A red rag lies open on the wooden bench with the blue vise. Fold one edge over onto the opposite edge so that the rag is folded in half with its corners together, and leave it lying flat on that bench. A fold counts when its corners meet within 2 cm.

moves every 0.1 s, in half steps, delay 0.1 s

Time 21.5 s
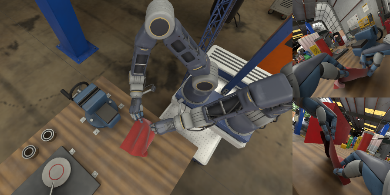C563 R498688314533576445459459419000t512532605i514545606m505536562r491534556e513587370 L510670302453585521582534545000t512468606i514457606m505462553r492464547e595569299

Rt501507498i501492498r500500499
Rt501511496i502487496m500500498r500500498
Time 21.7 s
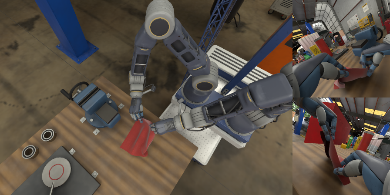C563 R498688314533576445459459419000t512533606i513546606m505536562r491534556e513587370 L510670302453585521582534545000t512468606i514457606m505462553r492464547e595569299

Rt501512495i502486495m500500497r500500497
hold
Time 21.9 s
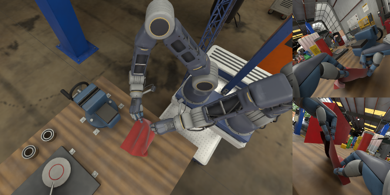C563 R498688314533576445459459419000t512532606i514545606m505536561r491534555e513587370 L510670302453585521582534545000t512468606i514457606m505462553r492464547e595569299

R504496501503500501500m500500497r500500498 L504496501502498499500
R510478499509504503500t501514496m500500497r500500498 L513484496505498494500
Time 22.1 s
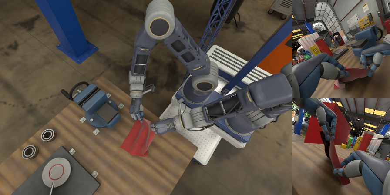C563 R498688314533577445459459419000t512531605i514543605m505536560r492534553e513587370 L510670302453586521582534545000t512468606i514457606m505462553r492464547e595569299

R516456497518508503500r500500498 L524470490510496491500
R524438495526510502500m500500497r500500498 L533460486513494488500
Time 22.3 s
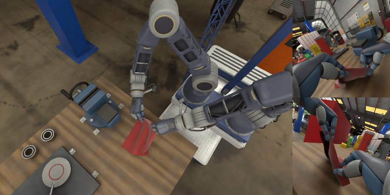C563 R499685314531580448457463418000t512531606i514543605m505536558r492534552e516584369 L512668301455586523583531547000t512468606i514457606m505462553r492464547e597568300

R525430494531512505500r500500498 L537458484514494485500
R525434494529512506500m500500498r500500498 L534460487512496486500
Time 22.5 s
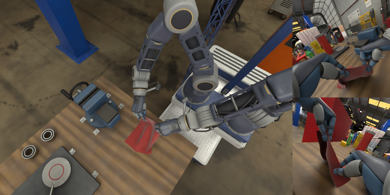C563 R501678314528585456454471416000t512531606i514544606m505536556r492534551e527576364 L516663299459587527583524550000t512468606i514457606m505462553r492464547e604566302

R524442495526510502500m500500498r500501498 L530466489512496486500
R520446496523508501500r500501498 L526470490511496488500
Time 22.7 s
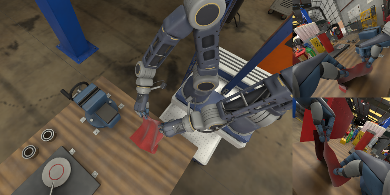C563 R504671313525590464451480415000t512532606i514544606m505536555r492534549e542568360 L519659298463588530583517553000t512468606i514457606m505462553r492464547e611564306

R518452497520508502500m500501498 L523474493509496489500
R517458495516508504500r500501499 L519476494508496491500
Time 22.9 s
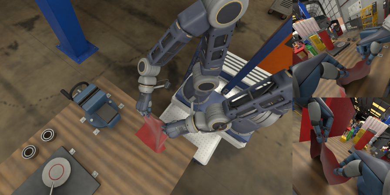C563 R506666313523593471448487415000t512532606i514544606m505537554r491535548e554564357 L522656297467588533583511554000t512468606i514457606m505462553r492464547e615563309

R517462495515506502500r500501499 L519478494508496491500
R517460495517506501500r500501499 L519478494508496491500
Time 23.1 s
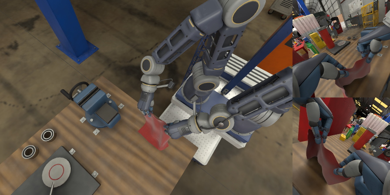C563 R508660312521595478445493417000t512532606i514544606m505537553r491535547e567562356 L524653296470588535582506556000t512468606i514457606m505462553r492464547e619562314

R519452494520508502500 L521474494510496491500
R521448494522508504500 L524472495511496488500e514500538
